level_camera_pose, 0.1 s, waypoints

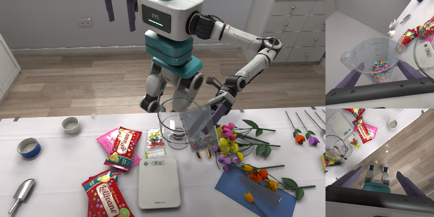R -179 429 910, 0 100 0, -74 0 67, 128. L 122 609 456, -63 24 -74, -28 82 50, 118. Camera 905, 0 73 68, 100 0 0
R455607478500600500426500567128 L530652364437524426472582550118

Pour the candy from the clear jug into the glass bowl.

L529650367438511422479593530108
